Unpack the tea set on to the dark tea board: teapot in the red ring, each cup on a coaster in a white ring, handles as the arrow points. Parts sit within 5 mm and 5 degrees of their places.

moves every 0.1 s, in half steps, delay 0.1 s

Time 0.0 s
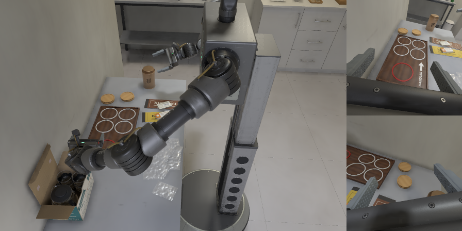C543 R476726610406532486474461588110e565662657 L409730466492533594600507506110e471668387

hold
R500506500 L500504500
R500518500e500518500 L500518500e500518500
R500536500e500536500 L500536500e500536500
R500550500e500550500 L500552500e500550502
R500556500e502554496 L500556500e500552504
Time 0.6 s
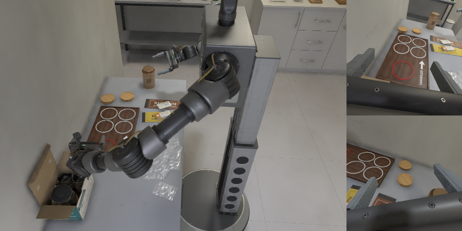C543 R476733610406532486474461588110e566668657 L409736466492533594600507506110e471674387

R500550500e502550498 L500552500e500548502
R500546500e500546500 L500544500e500546500
R500536500e498538502 L500536500e500540496
R500524500e496526504 L500524500e502530494
hold
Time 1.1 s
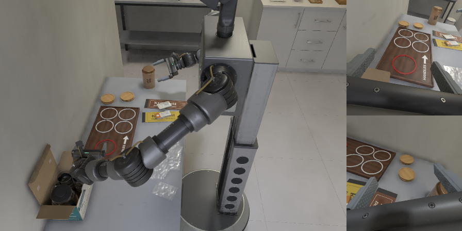C543 R476744610406532486474461588110e565679657 L409747466492533594600507506110e471685387

hold
hold
L502502500
hold
R498502500
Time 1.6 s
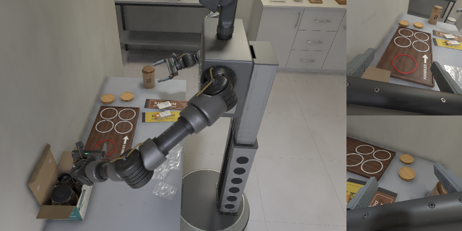C543 R476744610406532486474461588110e565679657 L409747466492533594600507506110e471686387

R480508497498506494500
R458518496499512488500
R432528495497518482500
R412538494493522476500
R398542493491526472500
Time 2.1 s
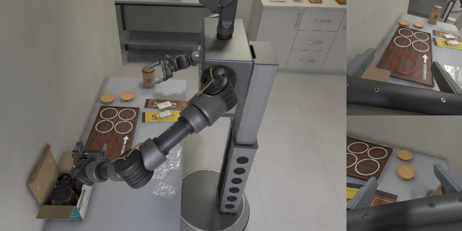C543 R463749609410543496480466592110e561689654 L409747466492533594600507506110e471686387

R396544493489528469500
R406540494489526473500
R416534496489522477500
R432528497491518482500
R442522497491516484500
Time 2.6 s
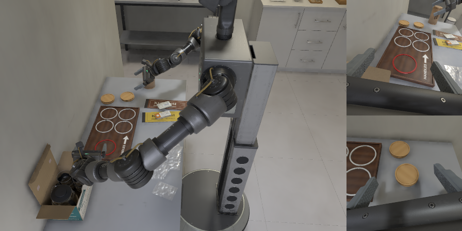C543 R440759607421561509494478597110e543703646 L409747466492533594600507506110e471686387

R438528495489516483500
R422534494487520481500
R406542494483524477500 L500500500
R398544493481526477500
R404542492479526479500
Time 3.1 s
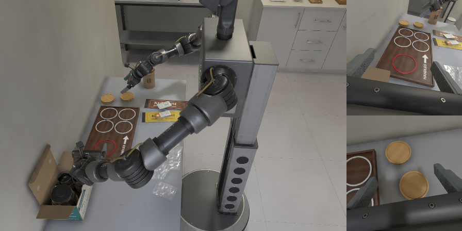C543 R419768606435575514510490599110e521712633 L409747466492533594600507506110e471686387

R416538490481524481500
R438528493485518487500
R458518496488512491500
R480510499
hold
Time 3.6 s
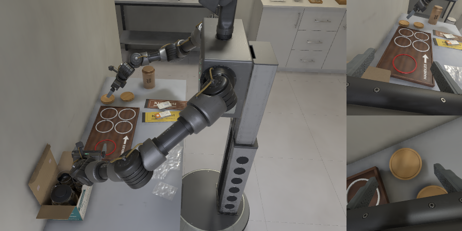C543 R404775604446583513524500597110e504714619 L409747466492533594600507506110e471686387

hold
hold
R488520505
R473540511
R461556514500502500500
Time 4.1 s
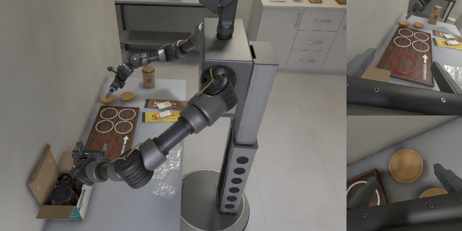C543 R401779605446583513523500597110e501713617 L409747466492533594600507506110e471686387

R459560516
R465552512
R476538509
R488518503
hold
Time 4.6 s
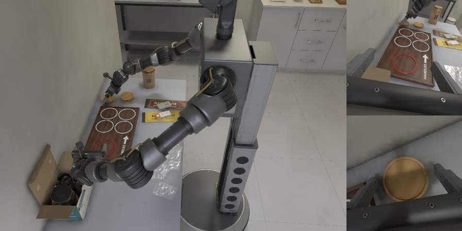C543 R394790608446583514524500597110e492712608 L409747466492533594600507506110e471686387

hold
R502500500500500500460
R500500500500500500460
R500500500500500500460
R500500500500500500460
R500500500500500500460
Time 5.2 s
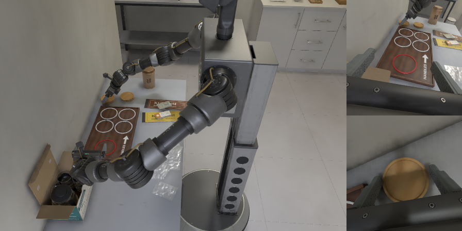C543 R394790608446583514524500597088e492712608 L409747466492533594600507506110e471686387

R500500500500500500490
R500500500500500500490
R500500500500500500490
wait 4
R502478498
R502456494500498500500e515500523
R503444480500490500500e519500527
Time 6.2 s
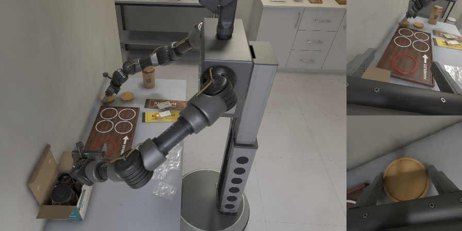C543 R394786607446583513524500597088e494712610 L409747466492533594600507506110e471686387

R508448464500484500500
R510464450500478500500
R511486444500476500500
R511498434500472500500
R513498429500470500500
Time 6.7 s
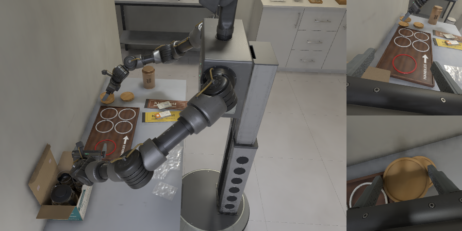C543 R396779595444583503505499600088e497712613 L409747466492533594600507506110e471686386

R513498431500472500500
R513498439498474500500
R513498435498472500500
R513498433500470500500
R513502435500472500500
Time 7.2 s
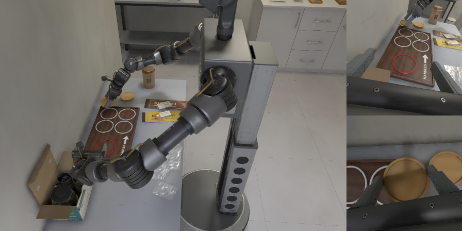C543 R400778578445583489480500598088e496713612 L409747466492533594600507506110e471686386

R513508443500476500500
R510520460500482500500
R505528476500490500500e499512480
R502522492
hold
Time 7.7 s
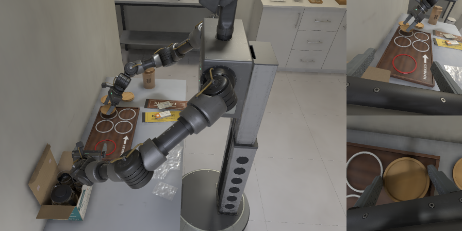C543 R402783568447583482467500594088e496715608 L409747466492533594600507506110e471686387

R500500502500500500500
hold
hold
R500514498
R500528498
R500532498
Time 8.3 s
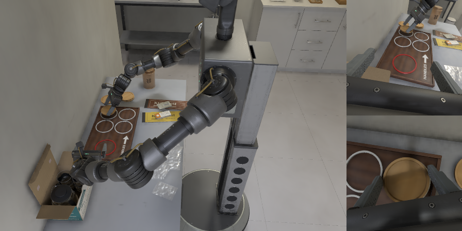C543 R402785568447583482467500594088e496715607 L409747466492533594600507506110e471686387

R500524500500500500510
R502514500500500500508
hold
hold
hold
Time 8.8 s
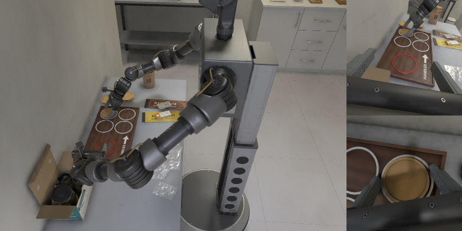C543 R402789568447583482467500594096e496716606 L409747466492533594600507506110e471686387

hold
R500478502
R500458508500502500505
R499446522500510500500
R502454536500518500509
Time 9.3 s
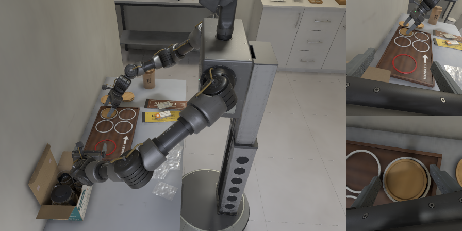C543 R402782570447583483470500595101e496715609 L409747466492533594600507506110e471686387

R502470550500522500500
R504488554500524500503
R503496560500528500500
R505498562500530500500
R503496562500528500500e516504511
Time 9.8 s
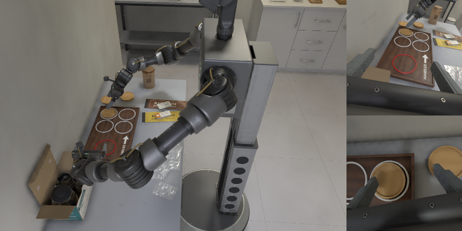C543 R403778584444583496492500600108e500714615 L409747466492533594600507506110e471686387

R503496560500528500500
R505496568500532500500
R505494574500534500500
R503494564500530500500
R504498546500522500500
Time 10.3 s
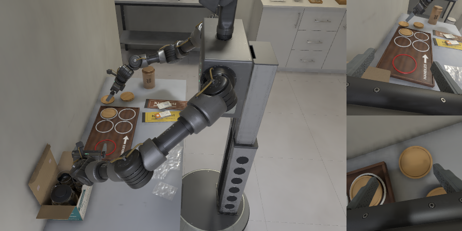C543 R403777601445583510519500598108e503714618 L409747466492533594600507506110e471686387

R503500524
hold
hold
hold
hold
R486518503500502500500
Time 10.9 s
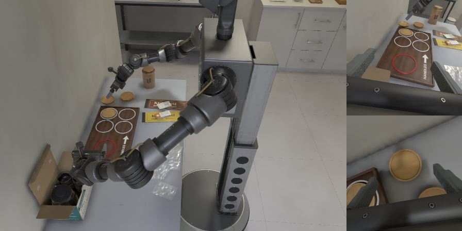C543 R404777604446583513523500597108e504714618 L409747466492533594600507506110e471686387

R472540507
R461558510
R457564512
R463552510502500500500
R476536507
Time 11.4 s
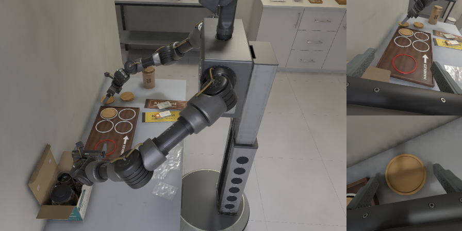C543 R395790607446583513524500597108e494713608 L409747466492533594600507506110e471686387

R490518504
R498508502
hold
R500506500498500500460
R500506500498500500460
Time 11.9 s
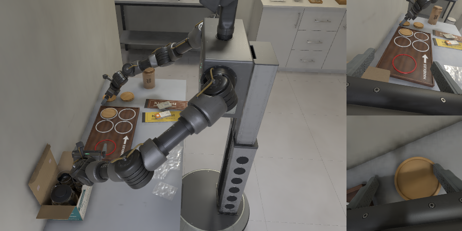C543 R393792607446583515524499597108e491712606 L409747466492533594600507506110e471686387

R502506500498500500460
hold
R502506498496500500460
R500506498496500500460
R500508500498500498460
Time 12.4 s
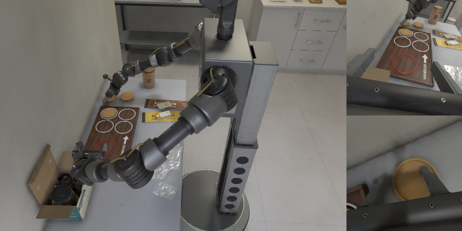C543 R393792607446583515525499597058e491712606 L409747466492533594600507506110e471686387

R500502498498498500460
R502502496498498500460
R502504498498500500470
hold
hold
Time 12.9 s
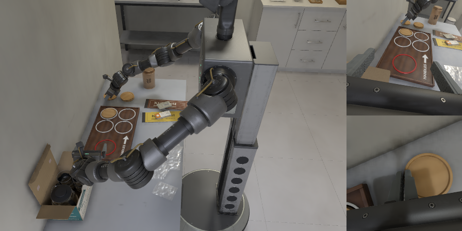C543 R393792607446583514524500597004e491712606 L409747466492533594600507506110e471686387

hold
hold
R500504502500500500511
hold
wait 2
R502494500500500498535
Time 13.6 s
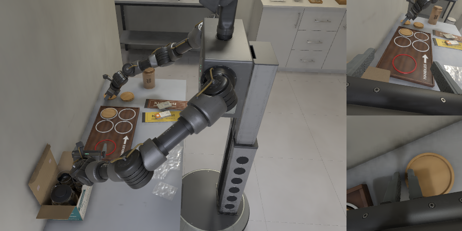C543 R393792607446583514524500597015e491712606 L409747466492533594600507506110e471686387

R504480500
R510466506500500500540
R519462515500500500539
R529466523500500500540e538506540
R533474530500500500538
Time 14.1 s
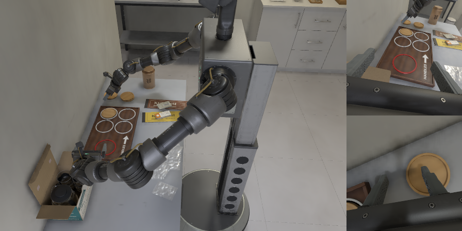C543 R396786609446583514524499597079e497712613 L409747466492533594600507506110e471686387

R535486530
R527488527
R519492517
hold
R502500502
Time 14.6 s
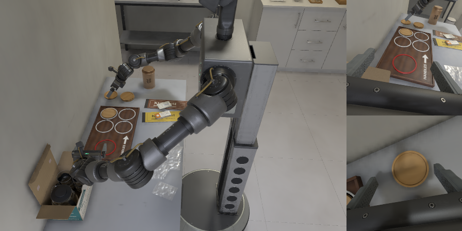C543 R403782615446583514524499597110e503712620 L409747466492533594600507506110e471686387

hold
hold
R494512508
R485526513
R477538517498500502500
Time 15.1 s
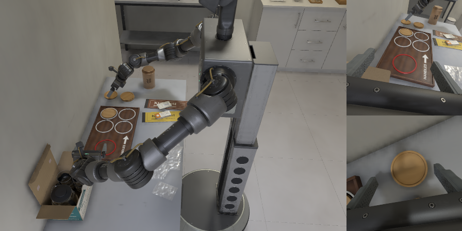C543 R402784616446583514524499597110e501712618 L409747466492533594600507506110e471686387

R473540515
R477536515
R484526507
R494514504
hold
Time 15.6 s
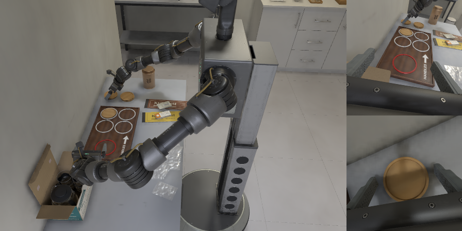C543 R396792619446583513524501597110e494711611 L409747466492533594600507506110e471686387

R500500500
R500500500500498500460
R500500498500498500460
R500500500500500500460
R500500500500500500460
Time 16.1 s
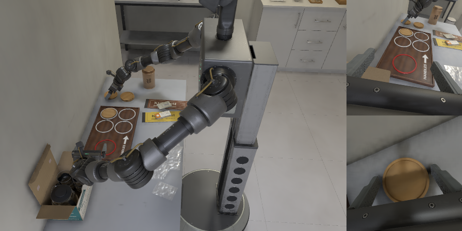C543 R396792619445583513524500597088e494711611 L409747466492533594600507506110e471686387

R500500500500500500490
R500500500500500500490
R500500500500500500490
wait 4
R502478498
R502456496
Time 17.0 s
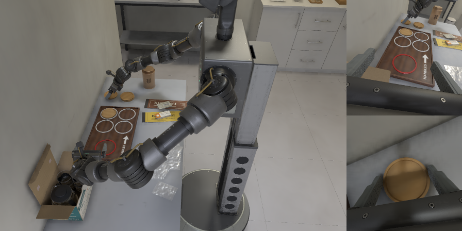C543 R396791619446583513523500597088e494711612 L409747466492533594600507506110e471686387

R501442482500498500500
R502446458500494500500
R503464424500488500500
R503482398500484500500
R503494382500482500500e501522472
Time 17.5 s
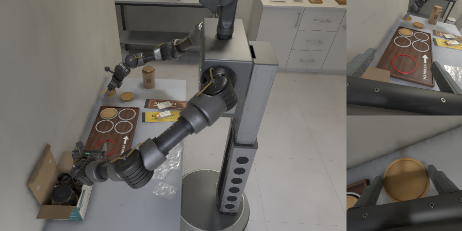C543 R397781606445583509517500599088e498711616 L409747466492533594600507506110e471686387

R503494380500482500500e498522466
R505494394500484500500e495518468
R504494408500486500500
R503498426500488500500
R503498432498488500500
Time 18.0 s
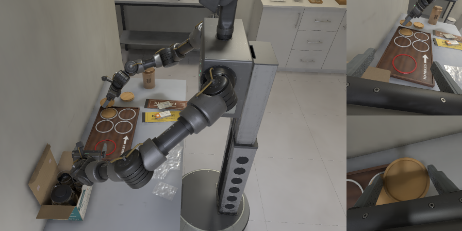C543 R398779580444583502503500600088e497715608 L409747466492533594600507506110e471686387

R502496420498488500500
R502494402500486500500
R505494388500482500500
R505494384500482500500e482512449
R505498388500482500500e482512445
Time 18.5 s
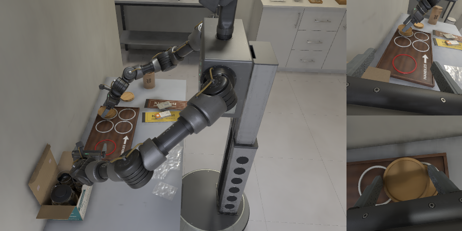C543 R400778555444583494490500599088e493717598 L409747466492533594600507506110e471686387

R504506406500486500500
R503518440500490500500
R501526470
R500522492
hold
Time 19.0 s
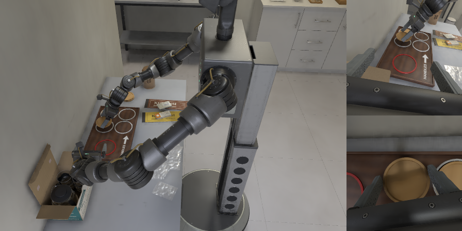C543 R400782541445583490482500598088e491719590 L409747466492533594600507506110e471686387

hold
hold
R500514498
R500528496
R500532498
R500524500500500500510
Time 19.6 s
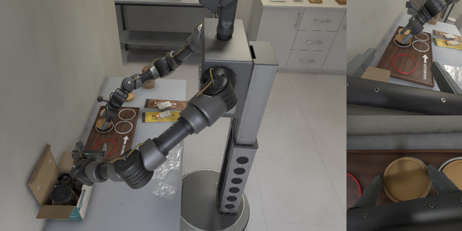C543 R401786540445583490482500598088e490719588 L409747466492533594600507506110e471686387

R500514502500500500508
hold
hold
hold
R500500500
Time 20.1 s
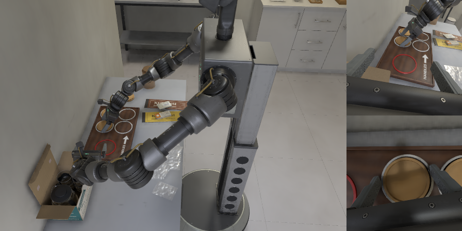C543 R400789541445583490482500598096e490719588 L409747466492533594600507506110e471686387

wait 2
R502476502
R504454508500502500503
R513446529500506500500
R528456553500512500507
R542472582500518500500e549514560
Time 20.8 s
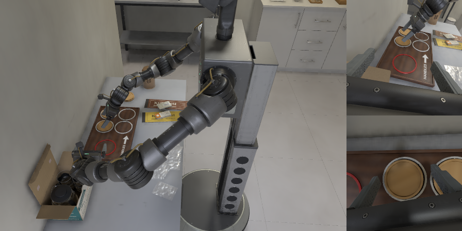C543 R403780546445583492486500599103e493719595 L409747466492533594600507506110e471686387

R551484602498522498503e561516567
R555494611498524498500e563512567
R551494606500522498500e559508563
R544496586502518498500
R537496572500516498500
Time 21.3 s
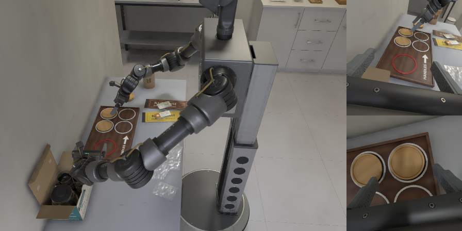C543 R415777572445584503505500600106e508722611 L409747466492533594600507506110e471686387

R533496566500516498500
R537496576500516498503
R546494592500520498500
R553494605500522498500
R555494605500522498500e560488547
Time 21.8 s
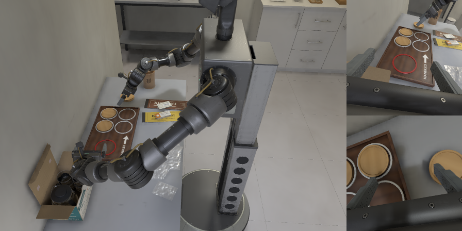C543 R426775593447584511521500598109e519720622 L409747466492533594600507506110e471686387

R550494596500520498500e554488540
R539496576500518498500
R526498551500512500500
R513500525500506500500
hold
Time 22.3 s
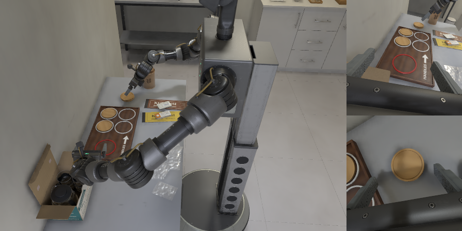C543 R434775610450585517534501594109e528718630 L409747466492533594600507506110e471686387

hold
hold
hold
R488518505
R475540511
R465558514
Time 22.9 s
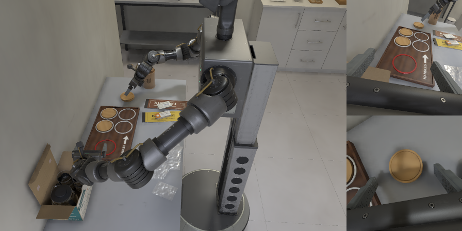C543 R432778611450585517534501594109e527718629 L409747466492533594600507506110e471686387

R461564514502500500500
R465554512
R478538509
R488520505
hold
